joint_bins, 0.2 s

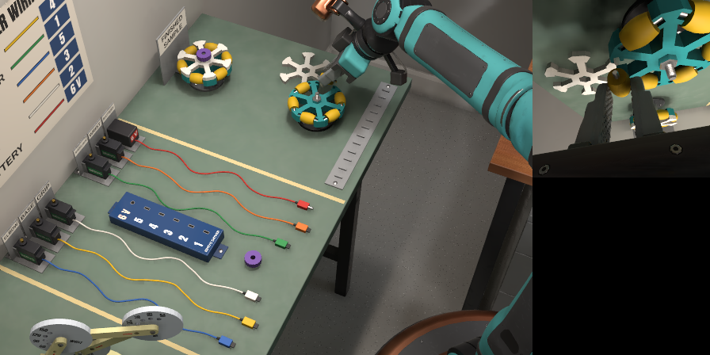R joints 29 -12 118 31 51 -59, 592 -195 77, 55 15 -82, -26 96 0, 19. Camera -41 738 1164, 41 -47 -78, -78 -63 -2

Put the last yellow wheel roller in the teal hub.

128 128 128 128 127 128 0
